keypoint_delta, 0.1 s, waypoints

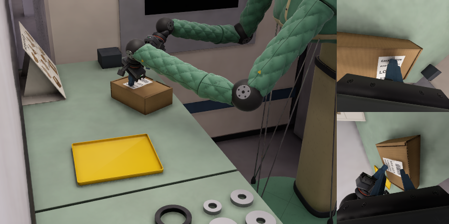R -98 732 1862, -42 66 -63, 49 74 46, 40. L -158 780 1754, -16 89 42, -63 -42 66, 0. Base. Camera 875, 0 47 88, 100 -1 0

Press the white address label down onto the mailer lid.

R469470561491483487513517509 L500504501497498502503502496 B500500500
